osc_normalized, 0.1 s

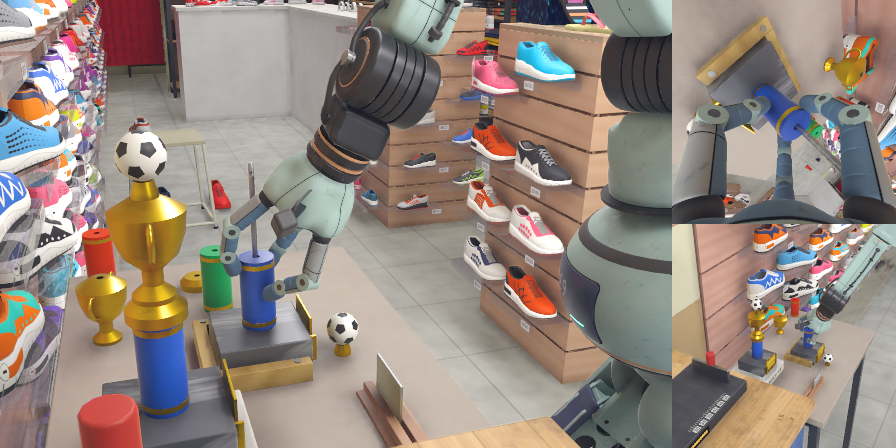R 457 193 106, 52 -16 -84, 59 -65 49, 38, tips 0 -25 146, 24 14 146, -24 15 146. Base. Camera 362 886 409, 2 -94 -34, -100 -2 0

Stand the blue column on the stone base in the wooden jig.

[-0.057, 0.015, 0.093, 0.000, 0.013, 0.013, 0.25, 0.000, -0.051, 0.001, 0.044, 0.023, 0.002, -0.042, 0.023, 0.002, 0.000, 0.000, 0.000]
